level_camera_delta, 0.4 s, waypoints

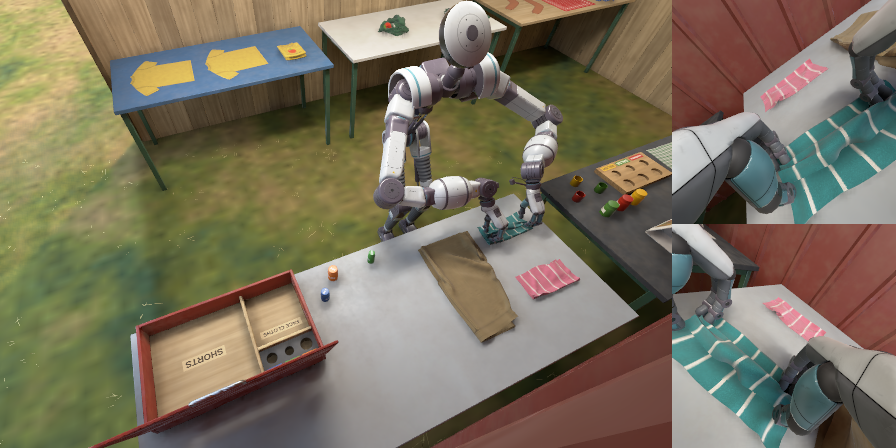R 748 1346 1011, 0 100 0, 55 0 -84, 23, tips 21 36 153, 30 80 155, 5 80 155. L 944 1346 1093, 0 100 0, -36 0 93, 29, tips 21 -33 153, 30 -83 155, 6 -83 154. Base. Camera 1369, 0 78 62, 100 0 0

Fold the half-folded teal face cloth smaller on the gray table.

R499500504500500500510t500493500i500507500m500507500 L499500504500500500511t500507500i500493500m500493500 B500500500
